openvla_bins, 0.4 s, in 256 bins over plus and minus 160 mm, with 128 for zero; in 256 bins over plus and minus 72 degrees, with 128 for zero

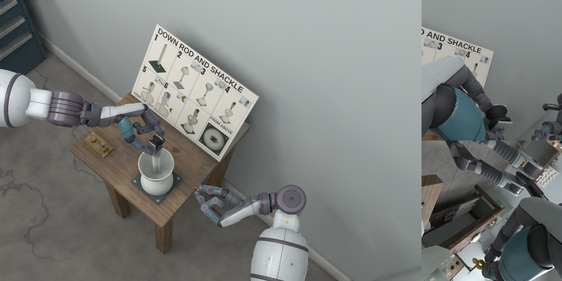R -26 150 1195, -83 -53 18, -55 83 -7, 0, tips 22 48 153, 25 67 155, 9 56 78. L -156 5 1160, 60 74 31, -61 67 -43, 14, tips 21 -32 153, 23 -77 155, 9 -56 79. Base. Camera 1368, 11 -42 -90

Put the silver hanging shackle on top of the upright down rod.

128 128 128 128 128 128 1 128 128 128 128 128 128 128 128 128 128 130 131 128 128 128 1 128 128 128 128 128 128 128 128 128 128 128 128
